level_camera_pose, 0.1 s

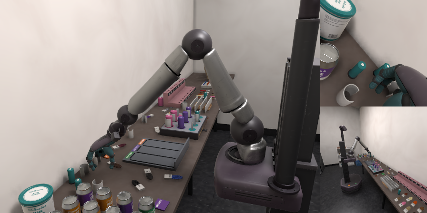R -241 545 880, 1 100 1, -100 1 5, 53, tips 15 13 124, 24 81 126, 6 81 125, -10 40 66, -22 39 59. Base. Camera 642, -1 33 94, 100 3 0
R440636470501600501400501505053t500500500i500500500m500500500r500500500l500500500 B500500500

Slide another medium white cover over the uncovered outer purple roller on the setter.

R435641464500600500400500490053t500499500i500500499m500500499r500500499
